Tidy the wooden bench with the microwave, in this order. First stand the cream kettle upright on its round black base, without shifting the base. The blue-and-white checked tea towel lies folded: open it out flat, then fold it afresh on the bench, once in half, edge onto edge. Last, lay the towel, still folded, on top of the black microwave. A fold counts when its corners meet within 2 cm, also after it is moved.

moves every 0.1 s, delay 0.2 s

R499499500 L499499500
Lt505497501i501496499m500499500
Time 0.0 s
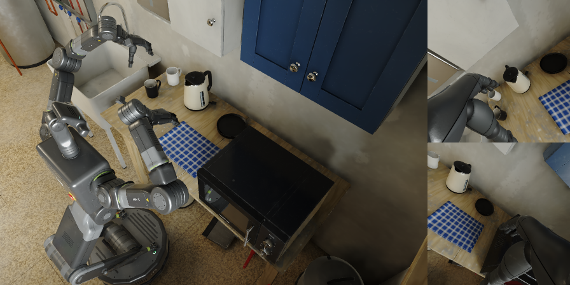C553 R450735443500600500569500573096t515488623i521606624m504606625r487607622l472604602e466724365 L421717531500600500432500427096t515512623i521394624m504394625r487393622l472396602e341714526

Lt529479502i504484493m500489498r499496499
Lt553446491i509470481m501475493r497484493l495495497
Lt550418470i511465473m501463484r494474487l489491494
Lt528425464i509476479m502466481r492468478l486485487
Lt503451473m501477482r493475479l487487486
Lt495476485i502495493m501488487r495485485l489492489
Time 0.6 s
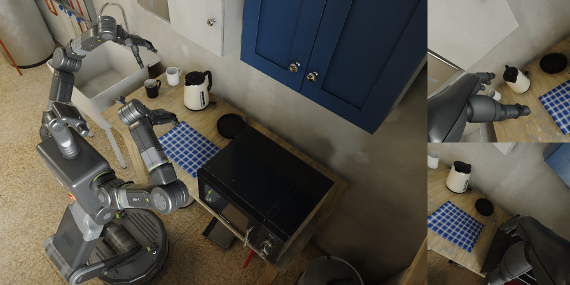C553 R450735443500600500569500573096t515488623i521606624m504606625r487607622l472604602e466724365 L421717531500600500432500427081t568464616i529368609m505369619r484378615l467391600e341714526

Lt494490494m500494492
Ll496497495
hold
L500500500499500499500l499496495
L502502499497499498500l499496495
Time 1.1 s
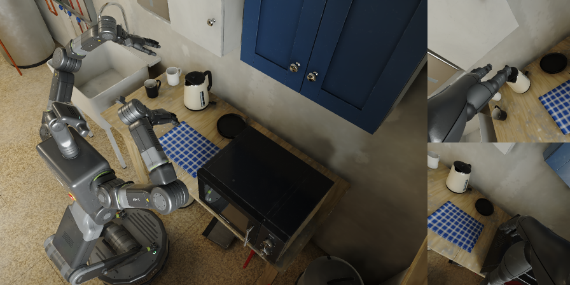C553 R450735443500600500569500573096t515488623i521606624m504606625r487607622l472604602e466724365 L421717531500600500432500427047t569412586i534357597m506344598r477353595l452381588e341714526

L505503498495498496500l499496495
L507504497493498495500
L509505495491497494500
L511506493489496492500e499505505
L513507492487495491500e498505505
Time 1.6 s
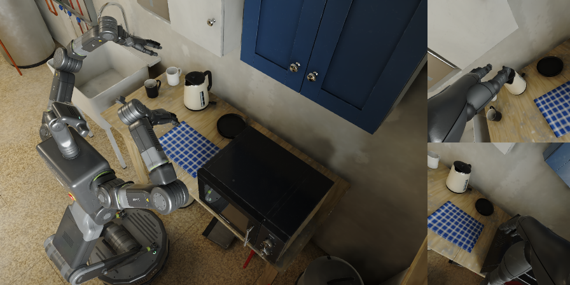C553 R450735443500600500569500573096t515488623i521606624m504606625r487607622l472604602e466724365 L424718530505600494433499426047t569413586i534357597m506343598r477353595l451377583e342716527

L514507490484495490500e498506506
L515507489481494490500e500509508
L517507487478492489500e500511509
L517506486475491489500e500512510
L517504486472490490500e500513510
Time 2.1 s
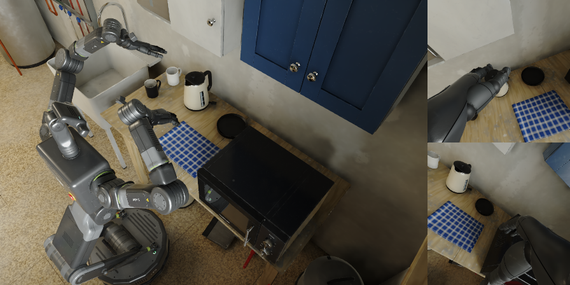C553 R450735443500600500569500573096t515488623i521606624m504606625r487607622l472604602e466724365 L431722524521593471439489422047t569413586i534357597m506343598r477353595l451376582e341719530

L517502485469489490500e499514510
L516501485467488491500e499515510
L515499486464487493500e498515510
L514496488460486494500e498517511
L513495489457485496500e498518511
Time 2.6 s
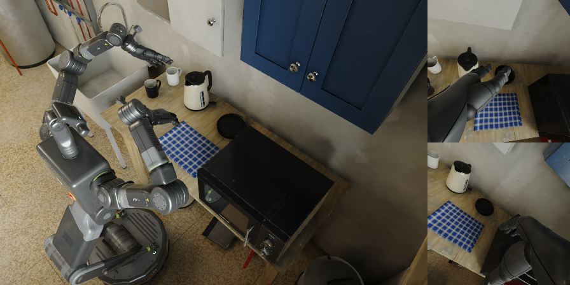C553 R450735443499600500569500573096t515488623i521606624m504606625r487607622l472604602e466724365 L442723515544564437449460424047t569413586i534357597m506343598r477353595l451376582e341726535

L512493493454485498500e497519511
L511492496451485500500
L509492500449485503500
L507492504447486505500
L506493508445487507500
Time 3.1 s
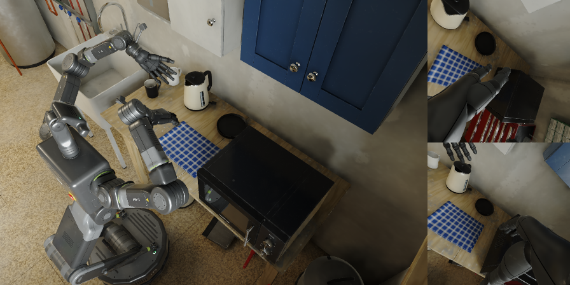C553 R450735443500600500569500573096t515488623i521606624m504606625r487607622l472604602e466724365 L450718510565504424461416462047t569413586i534357597m506343598r477353595l451376582e340735540

L505495513443488510500
L504497517441489512500
L503500520440491513500
L502504523439492514500
L501507525438494514500
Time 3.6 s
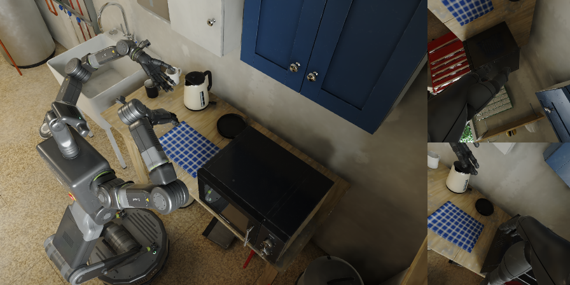C553 R450735443500600500569500573096t515488623i521606624m504606625r487607622l472604602e466724365 L454714516583457465475414544047t569413586i534357597m506343598r477353595l451376582e338746545

L500511526438496515500
L499514526438497514500e492522505
L498517527438498514500e492523505
L498520526438499513500e491523504
L497524527439500512500e491521503
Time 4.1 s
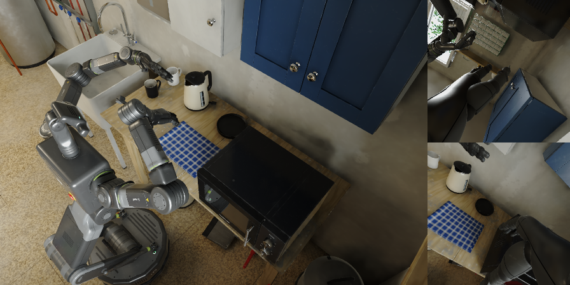C553 R450735443500600500569500573096t515488623i521606624m504606625r487607622l472604602e466724364 L456719531595473518480495598047t569413586i534357597m506343598r477353595l451376582e333756548

L496522525440500510500e490519502
L495526525441500509500e490521502
R499500500 L495528524442500508500
L494528523443500507500
L494528522446499506500e490515500
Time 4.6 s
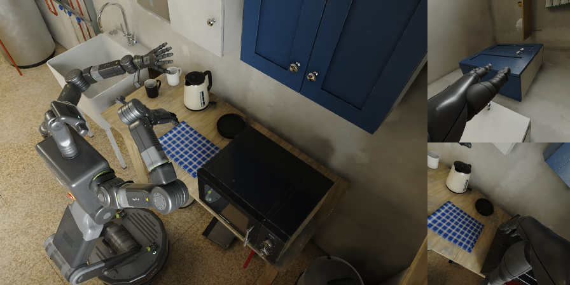C553 R450735443500600500569500573096t515488623i521606624m504606625r487607622l472604602e466724364 L454734546595523520470584544047t569413586i534357597m506343598r477353595l451376582e328769550

L493530521448498505500e490514500
L492530520450497503500e490513500
L492531518452496502500e490513500
L492530517455495502500e491511499
L491529516458494502500e491509499
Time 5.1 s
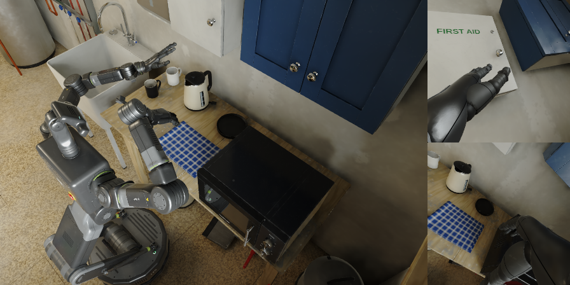C553 R450735444500600500569500573096t515488623i521606624m504606625r487607622l472604602e466724365 L451749555592538494463586466047t569413586i534357597m506343598r477353595l451376582e323775550

L491528513462494501500e492508499
L491529512465494501500e492508499
L491526511469494501500e493509498
L491524509472494501500e494508498
L492523507475494501500e494505499
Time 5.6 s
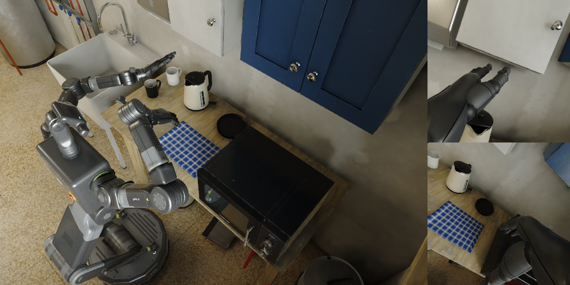C553 R450735444500600500569500573096t515488623i521606624m504606625r487607622l472604602e466724365 L447764562593529478467540414047t569413586i534357597m506343598r477353595l451376582e319780550

L492520506478494501500e495505499
L493517505481494501500e496504499
L494513504485495500500e496503499
L495511503489496500500e497501500
L496508501492498500500e498501500
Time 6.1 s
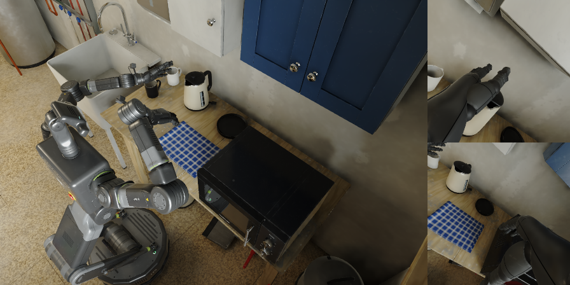C553 R450735444500600500569500573096t515488623i521606624m504606625r487607622l472604602e466724365 L443775566595521477477499403047t569413586i534357597m506343598r477353595l451376582e316783549

L498503500496499500500
hold
hold
L500499500500500501500
hold
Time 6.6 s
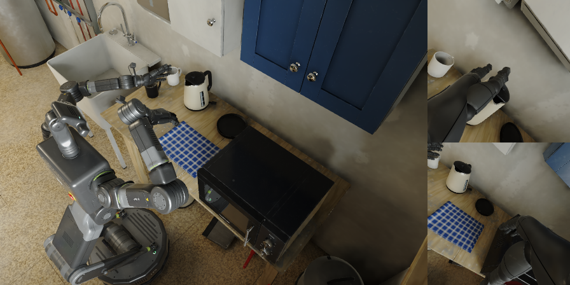C553 R450735444500600500569500573096t515488623i521606624m504606625r487607622l472604602e466724365 L442779567596518479481486403047t569413586i534357597m506343598r477353595l451376582e315784549

L499499500500500500500
Rt503501501i500502499
Rt523513502i503513494m500508499r500503499
Rt550547494i507525486m501523494r497514495l497504498 L500499499
Rt553578475i511533477m501535486r494529485l490508495
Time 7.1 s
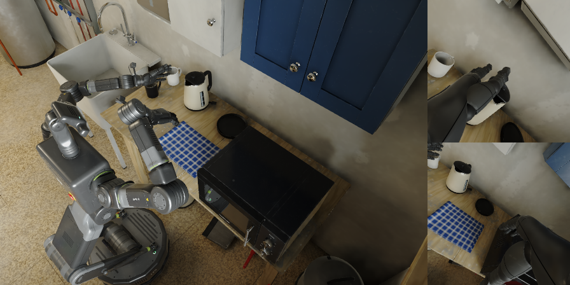C553 R450735444500600500569500573096t515488623i521606624m504606625r487607622l472604602e466724365 L442779568596518479481486403047t569413586i534357597m506343598r477353595l451376582e315784549

Rt532580465i510528477m502539476r492529482l486514488
Rt507556470r493521484l483516482
Rt495528483r495515484l488512485
Rt496512492i501505493m500506494l493506491
Rt497505497l497504494
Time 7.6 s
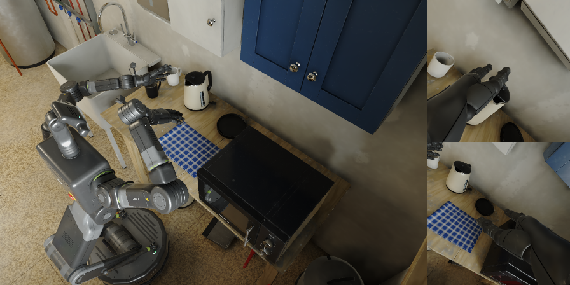C553 R450735444500600500569500573056t574575594i533641600m506652604r480639604l458617592e466724365 L442779567596518479481486403047t569413586i534357597m506343598r477353595l451376582e315784549

hold
R499500501501500501500t498501500
R497500503502501502500
R495500507503502505500
R494501510504502507500
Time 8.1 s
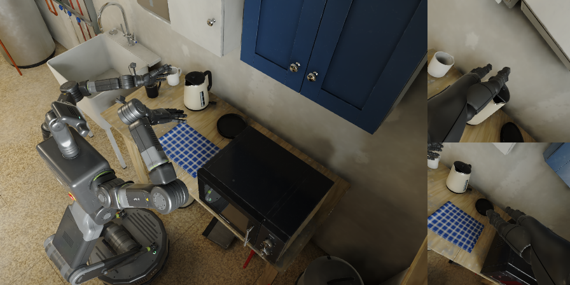C553 R450735444499600501569500573048t569587587i534643597m506657597r477648593l451623584e466724365 L442779567596518479481486403047t569413586i534357597m506343598r477353595l451376582e315784549

R492501514505503509500
R490501517506504511500
R488501520508505514500
R486501522509506517500
R484500524509507520500
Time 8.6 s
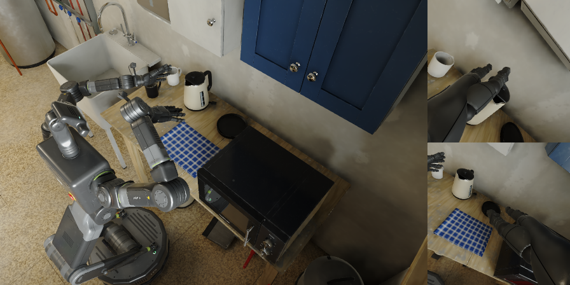C553 R446736450486599508572504569048t568588587i534643597m506657597r477648593l451623583e467724367 L442779567596518479481486403047t569413586i534357597m506343598r477353595l451376582e315784549

R483499526509508522500
R482498528509510525500
R481496529508511528500
R480495530507512531500
R480492531507513534500
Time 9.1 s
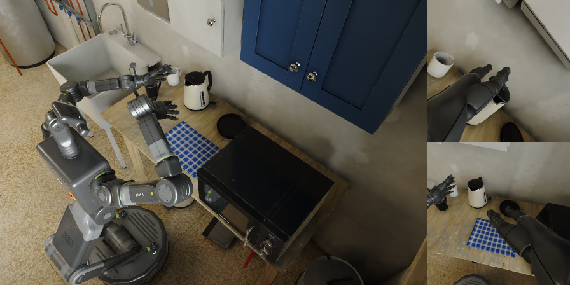C553 R437735464455585527576521561048t568588587i534643597m506657597r477648593l451623583e470726372 L442779567596518479481486403047t569413586i534357597m506343598r477353595l451376582e315784549

R482490532505515537500
R483488532503516540500
R485487532502516543500e509510517
R489486532500517546500e510513517
R493485532497517548500e509513518
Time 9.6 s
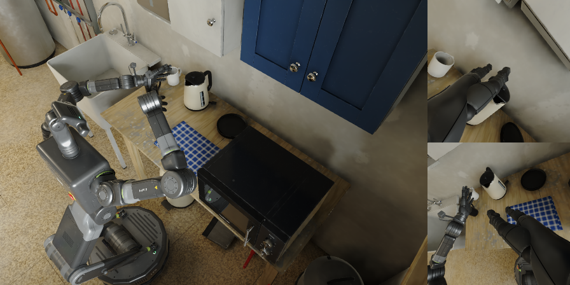C553 R426729483422538551561565546048t568588587i534643597m506657597r477648593l451623583e474729381 L442779568596518479481486403047t569413586i534357597m506343598r477353595l451376582e315784549

R497485532495517551500e508513518
R502486532493516553500e508514518
R507487532490516555500e508515519 L499498499
R511490531488515556500e508517519
R515493530487513557500e507517517
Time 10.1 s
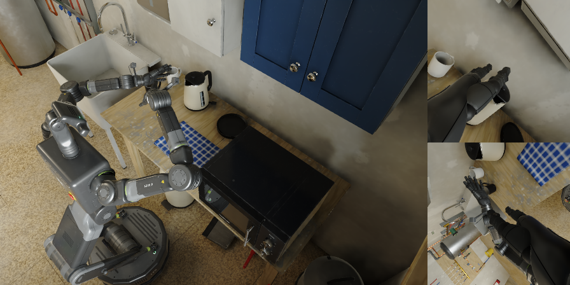C553 R424720499432481571505595530048t568588587i534643597m506657597r477648593l451623583e478734389 L442779568596518479481486403047t569413586i534357597m506343598r477353595l451376582e315784549

R519497529486512559500e507520518
R523501529485511561500e506520519
R524505528484509560500e505520519
R525510528484507562500
R524514526485505561500
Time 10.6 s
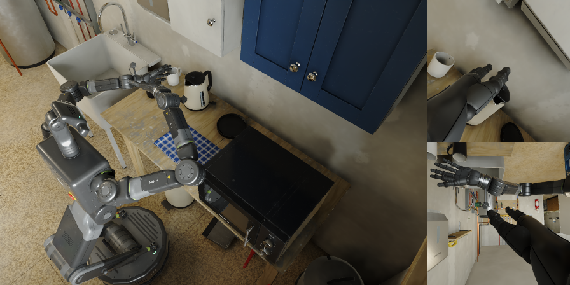C553 R435717516488458590423561518048t568588587i534643597m506657597r477648593l451623583e481743398 L442779568596518479481486403047t569413586i534357597m506343598r477353595l451376582e315784549

R523518525485504561500
R522520524485502561500
R518523522486501561500e501524519
R517525521487501561500e500522517
R513525520489501559500e499520516
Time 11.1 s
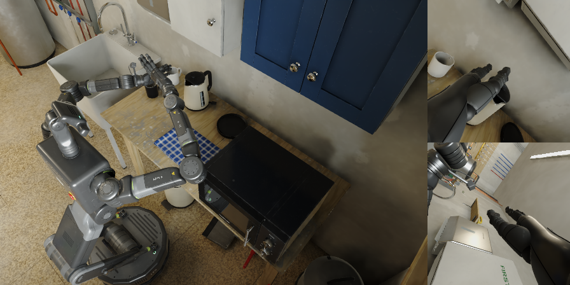C553 R450728532525501597413456523048t568588587i534643597m506657597r477648593l451623583e483756409 L442779568596518479481486403047t569413586i534357597m506343598r477353595l451376582e315784549

R512527520490500558500e498521517
R510527519491500555500e497520517
R508528517491500553500e496519517
R507528515492501552500e496518514
R505528514493502551500e495517515
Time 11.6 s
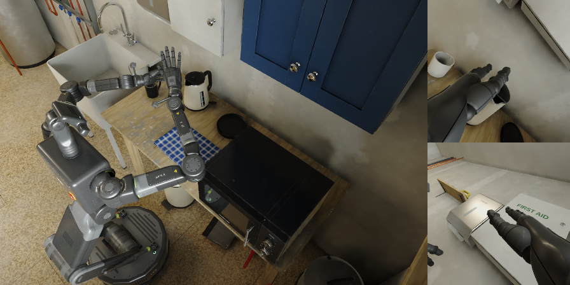C553 R455742542507536593482409537048t568588587i534643597m506657597r477648593l451623583e482764416 L442779568596518479481486403047t569413586i534357597m506343598r477353595l451376582e315784549

R505528513494503547500e495517513
R500502499499500501500
R501500499i501503496
hold
hold
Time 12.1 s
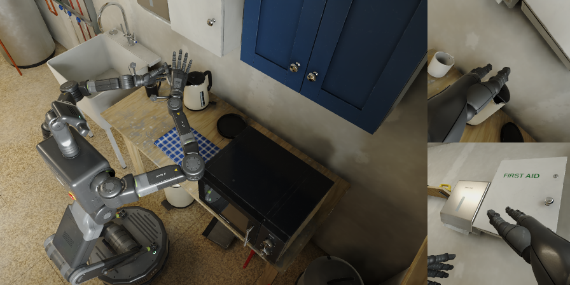C553 R456749546491542590520412543048t568587587i534643597m506657597r477648593l451623583e481768419 L442779568596518479481486403047t569413586i534357597m506343598r477353595l451376582e315784549

hold
R500497503500500503500 L500498498
R501497509500501507500
R502496519499502513500
R502496527498502519500
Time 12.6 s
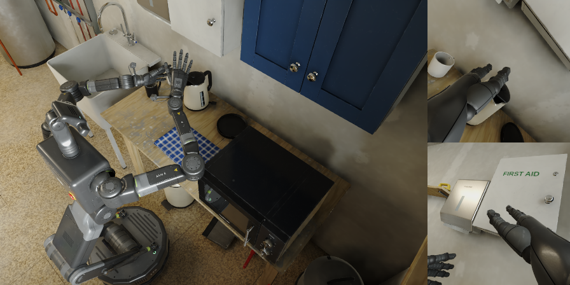C553 R457749546490542590522412543049t568587587i534645594m506657597r477648593l451623583e481767420 L442779568596518479481486403047t569413586i534357597m506343598r477353595l451376582e315784549

R502499499500500500500
hold
hold
hold
hold
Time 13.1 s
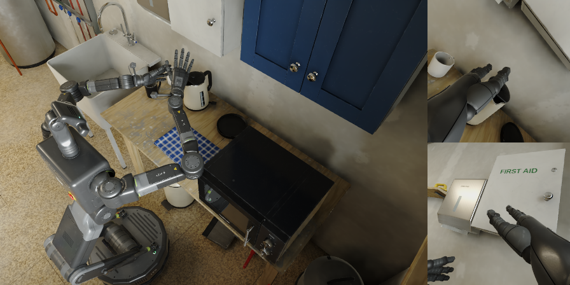C553 R457748548489542590525413543049t568587587i534645594m506657597r477648593l451623583e480767421 L442779568596518479481486403047t569413586i534357597m506343598r477353595l451376582e315784549

R500498498 L500498498
Re500490499
Re500482497
R499499498e499478498
Re499481497
R500499499
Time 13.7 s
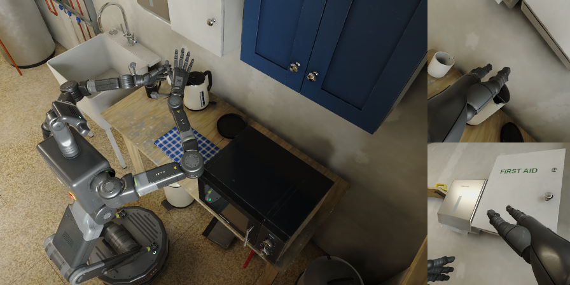C553 R457748548489542590525413543049t568587587i534645594m506657597r477648593l451623583e480764420 L442779568596518479481486403047t569413586i534357597m506343598r477353595l451376582e315784549

Re499492500
hold
R500499498
hold
hold
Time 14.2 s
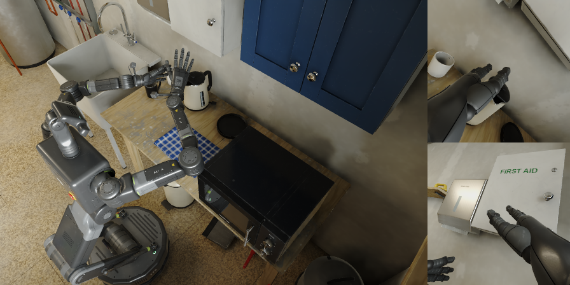C553 R457748548489542590525413543049t568587587i534645594m506657597r477648593l451623583e480758420 L442779568596518479481486403047t569413586i534357597m506343598r477353595l451376582e315784549

R502499504500501504500
R504500511500502509500
R508501521499503517500
R511503529498503523500
R513503534498504526500
R513504535498504528500e482503533
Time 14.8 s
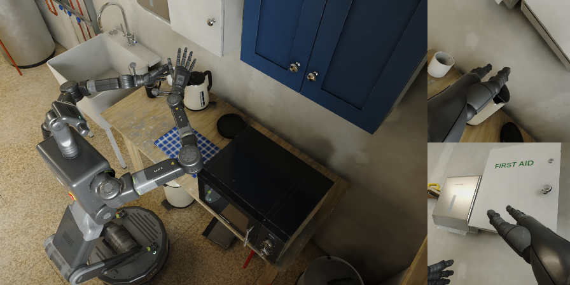C553 R459748552486541590536417543049t568587587i534645594m506657597r477648593l451623583e478759424 L442779568596518479481486403047t569413586i534357597m506343598r477353595l451376582e315784549

R513510531498505529500e482505531
R512517525498505529500e484510526
R511529516498505528500e489519519
R511537509499505528500e493526512
R511543505499505529500e495530508
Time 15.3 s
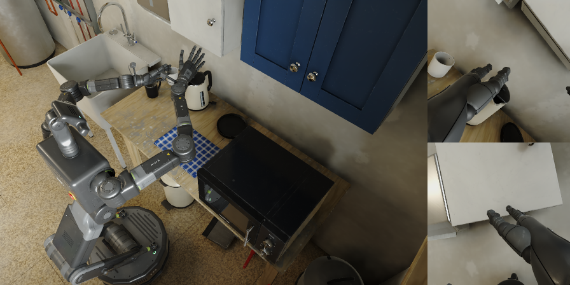C553 R465753569474535590573446542049t568588587i534645594m506657597r477648593l451623583e470762439 L442779568596518479481486403047t569413586i534357597m506343598r477353595l451376582e315784549

R510545504498505529500e494531507
R508544503498504527500e494527506
R507540502498504525500
R506530501499503519500
R504520501499502513500
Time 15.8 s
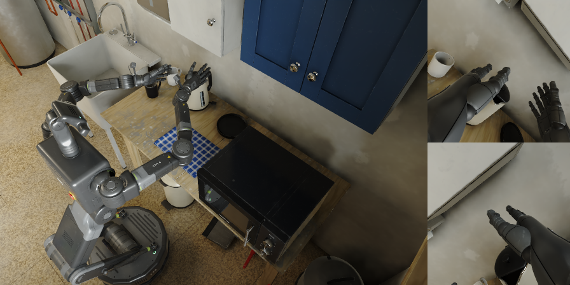C553 R470774574467522592593490536049t568587587i534645594m506657597r477648593l451623583e467776443 L442779568596518479481486403047t569413586i534357597m506343598r477353595l451376582e315784549

R502510500500501507500
hold
hold
hold
hold
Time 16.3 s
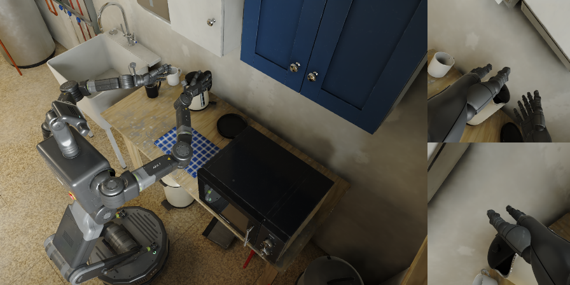C553 R471784575466516593594511533049t568588587i534645594m506657597r477648593l451623583e466782444 L442779568596518479481486403047t569413586i534357597m506343598r477353595l451376582e315784549

hold
R500498496
R500497496
hold
hold
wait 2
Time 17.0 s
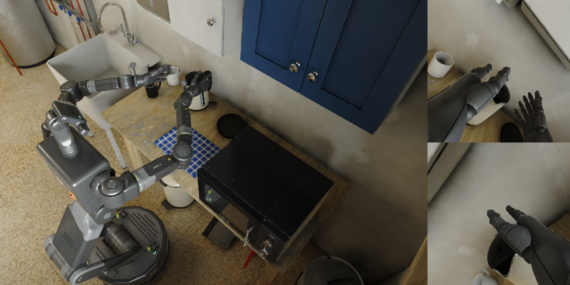C553 R472783574466516593594510533049t568587587i534645594m506657597r477648593l451623583e466782443 L442779568596518479481486403047t569413586i534357597m506343598r477353595l451376582e315784549

Re497506502
Re494515503
Re491522504
Re489525505
Re487525506
Re485524507
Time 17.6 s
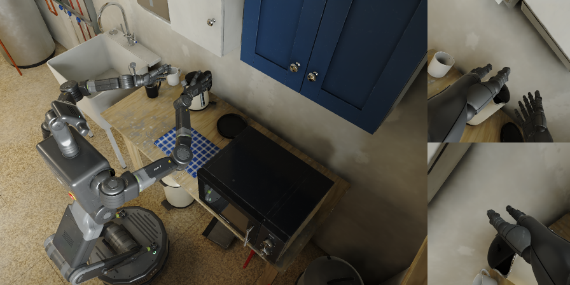C553 R471783574466516592594511533049t568587587i534645594m506657597r477648593l451623583e464787444 L442779568596518479481486403047t569413586i534357597m506343598r477353595l451376582e315783549

Re483522507
Re482521508
Re480519509
Re478518510
Re477516511
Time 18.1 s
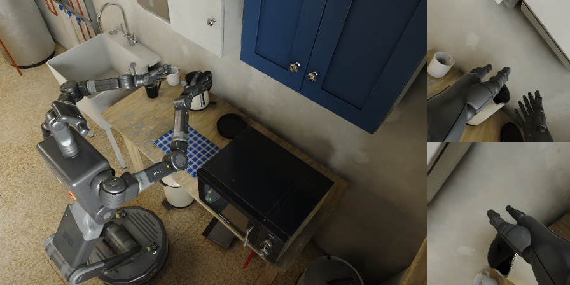C553 R471784574465516592594511533049t568588587i534645594m506657597r477648593l451623583e457798447 L442779568596518479481486403047t569413586i534357597m506343598r477353595l451376582e315784549

Re476514511
Re476511511
R501498498
hold
R501498498
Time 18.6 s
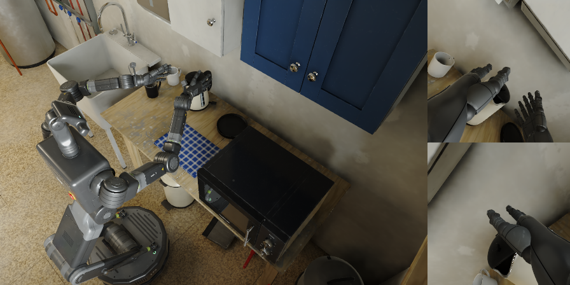C553 R471784574465516592594511533049t568587587i534645594m506657597r477648593l451623583e445807452 L442779568596518479481486403047t569413586i534357597m506343598r477353595l451376582e315784549

hold
hold
R499502499 L504503501
R498508500 L508510505
R498516502499500501500e503502497 L516520510
R498522503e506501496 L521528515
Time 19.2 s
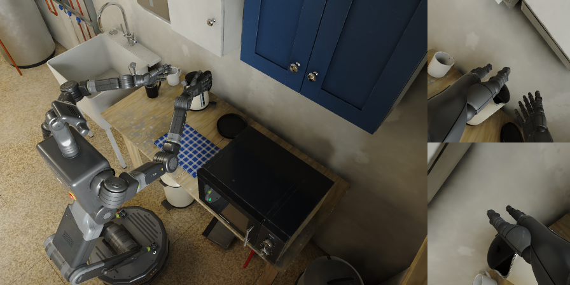C553 R472784574466516592594510533049t568587587i534645594m506657597r477648593l451623583e445807452 L442779568596518479481486403047t569413586i534357597m506343598r477353595l451376582e315784549

R499526503499500501500e508500494 L526533518500501500500
R498528503499500501500e507499495 L527534519
R498528503e505499496 L527535518
R497526503499500501500e502499499 L525533517500500500500
R495520503e500499501 L522527513
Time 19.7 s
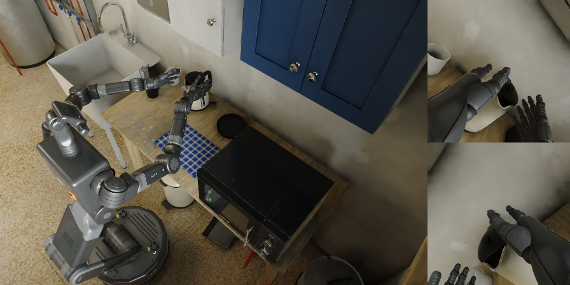C553 R470796576465517592594512533049t568587587i534645594m506657597r477648593l451623583e447808450 L453793576596518477480486403047t569413586i534357597m506343598r477353595l451376582e326790548

R495514503e498498503 L517518507
R494506503e498496504 L512508500
R494501503e498494505 L508502496
R494499503e499494505 L506499494
R494499503e499494505 L505499494
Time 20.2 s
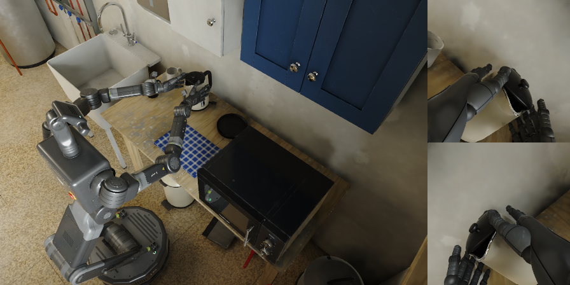C553 R469806579465518592594513533049t568588587i534645594m506657597r477648593l451623583e447808450 L463806582596518477479486403047t569413586i534357597m506343598r477353595l451376582e338794545

R495498503e500494504 L504499495
Re501494503 L503498496
R499499499 L501499497i500498497
hold
Li501497496
